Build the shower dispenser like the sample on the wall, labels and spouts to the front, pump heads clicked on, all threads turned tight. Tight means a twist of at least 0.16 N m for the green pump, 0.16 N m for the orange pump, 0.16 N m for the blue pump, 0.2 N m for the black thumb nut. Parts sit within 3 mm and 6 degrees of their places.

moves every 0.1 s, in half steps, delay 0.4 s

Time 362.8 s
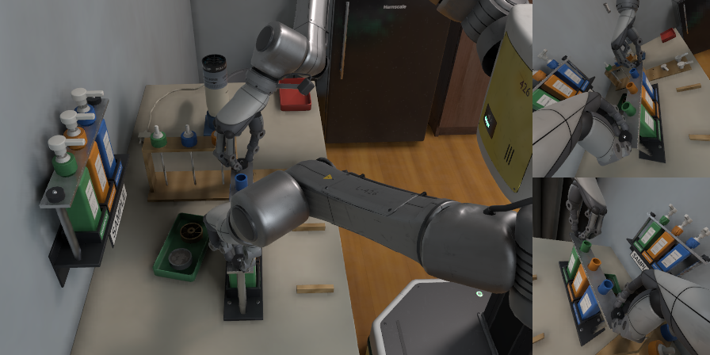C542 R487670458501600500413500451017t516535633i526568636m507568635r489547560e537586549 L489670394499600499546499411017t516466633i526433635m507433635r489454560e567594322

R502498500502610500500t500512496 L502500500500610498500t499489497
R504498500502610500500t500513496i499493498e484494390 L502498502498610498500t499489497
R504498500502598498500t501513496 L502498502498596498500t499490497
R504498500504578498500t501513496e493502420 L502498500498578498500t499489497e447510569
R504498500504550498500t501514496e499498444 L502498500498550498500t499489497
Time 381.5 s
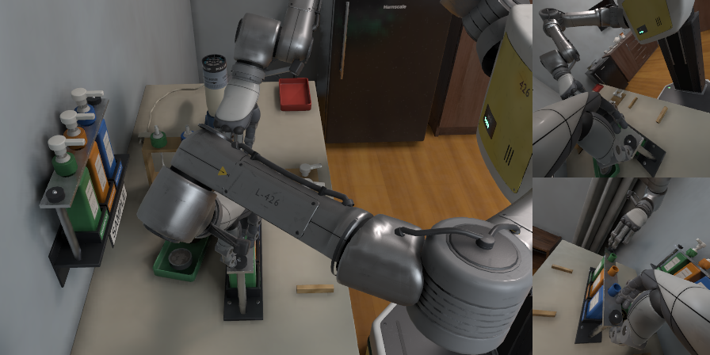C542 R487666458498600495459495409041t514522634i526579636m507579635r489544571e542573546 L489662393502600506462506408029t515472634i526427635m507426635r489457571e553605331

R470482526502488500500 L511478460512460500500
R466486532500484500500 L513480458512462500500
R462490533500484500500 L513480458514462500500
R460494535502484500500 L513480458512462500500e558488469
R460494533502484500500 L513480458512462502500
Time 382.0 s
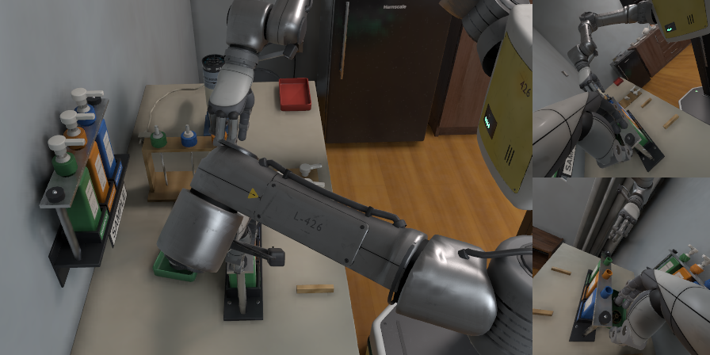C542 R483660461499600496464496407041t514522634i526579636m507579635r489544571e541579552 L491656383501599516494516401029t515472634i526427635m507426635r489457571e566602320

R460496533500484500500 L513480458512462504500
R460498533500484500500 L515482458512462504500
R460498535502484500500 L515482460512462504500
R460496535502484500500e478530476 L515482460510462506500
R462498533502484500500e478526472 L515484460510462506500
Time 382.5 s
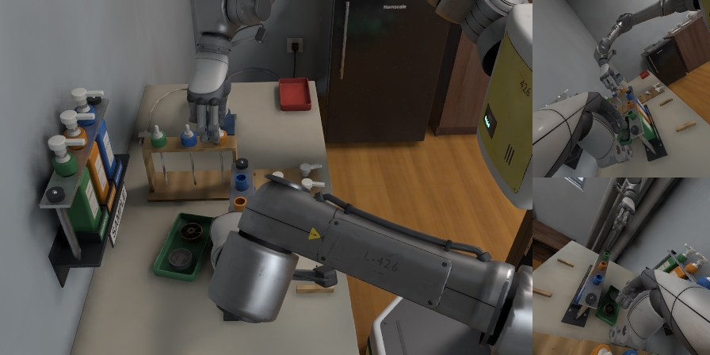C542 R472659469499600496478496403041t514522634i526579636m507579635r489544571e537592556 L493651372492596526527527408029t515472634i526427635m507426635r489457571e584599311

R468498530500486500500 L515484460510462506500
R474500524500490500500 L515484462510462506500
R480498520 L514484464508470506500
R486498514502498500500 L512482464504478506500
R492498510 L508486474502488504500
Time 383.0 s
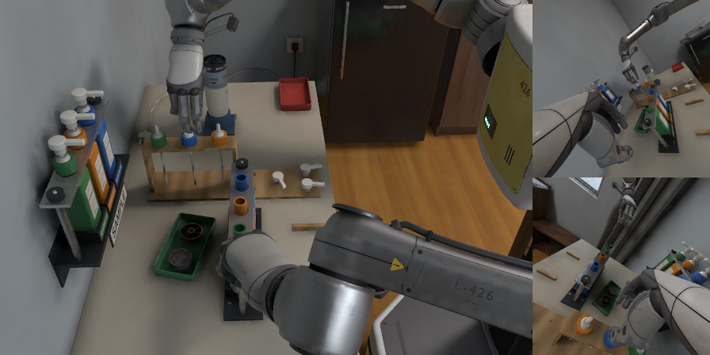C542 R462658477500600497492497400041t514522634i526579636m507579635r489544571e533600552 L496647361478593530555537425029t515472634i526427635m507426635r489457571e602597306

hold
L502498500
R502498502
hold
hold
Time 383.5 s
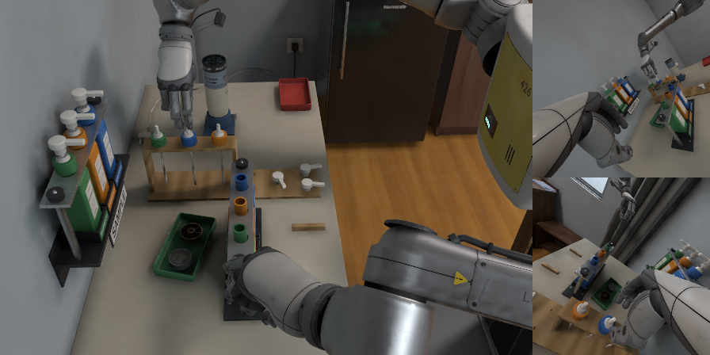C542 R458659480501600498494498400041t514522634i526579636m507579635r489544571e531602550 L497644354469590529566543438029t515472634i526427635m507426635r489457571e612595305

L504496502
R504496502
hold
hold
hold
R500528502500500502500
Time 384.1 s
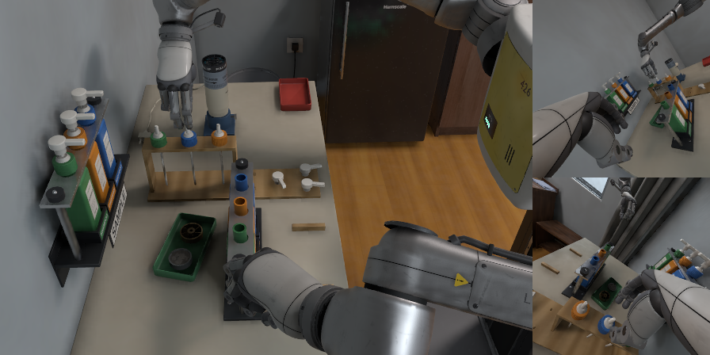C542 R458658480501600498494498400041t514522634i526579636m507579635r489544571e532602550 L498644353469591529566542437029t515472634i526427635m507426635r489457571e613595305

R498554502498500502500
R500568502e490534494
R502556502e492528494
R504534502
L504496502
hold
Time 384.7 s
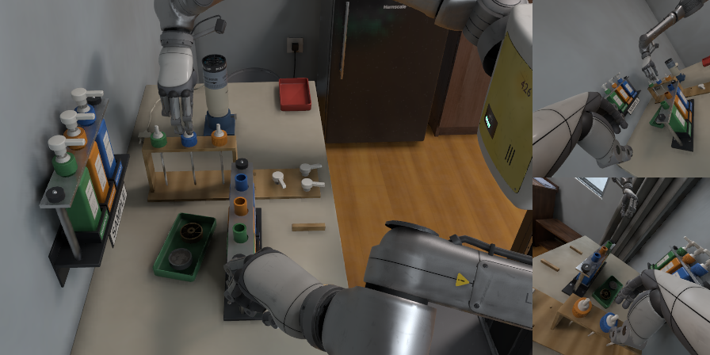C542 R458665480500600497494497400041t514522634i526579636m507579635r489544571e531606550 L498644353469591529565542437029t515472634i526427635m507426635r489457571e612595305

hold
Rt500501501i500497500m500498500
Rt501504501i500494500m500495500
Rt501508500i500494500m500495500
Rt501506500i500494500m500495500
